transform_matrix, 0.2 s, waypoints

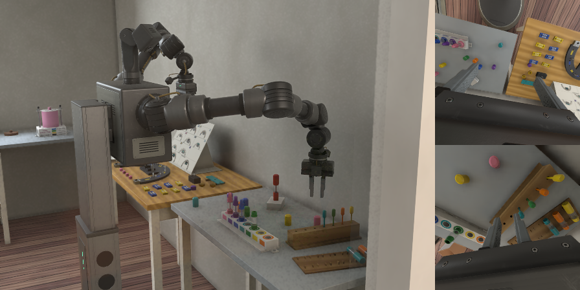R 589 -415 169, 0 1 -100, 71 -71 -1, 25. L 331 159 422, 0 0 -100, 0 100 0, 110. Base. Camera -492 -1811 734, 43 88 -21, 90 -44 -2
right matrix: 0.707 0.707 -0.002 0.589 0.707 -0.707 0.010 -0.415 0.006 -0.008 -1.000 0.169; gripper: 0.025
left matrix: -1.000 -0.001 0.001 0.331 -0.001 1.000 0.000 0.159 -0.001 0.000 -1.000 0.422; gripper: 0.110
base: 0.000 0.000 0.000

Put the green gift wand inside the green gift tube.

right matrix: 0.707 0.708 0.004 0.623 0.708 -0.707 0.004 -0.449 0.005 -0.001 -1.000 0.151
left matrix: -1.000 -0.001 0.000 0.331 -0.001 1.000 0.000 0.159 0.000 0.000 -1.000 0.422
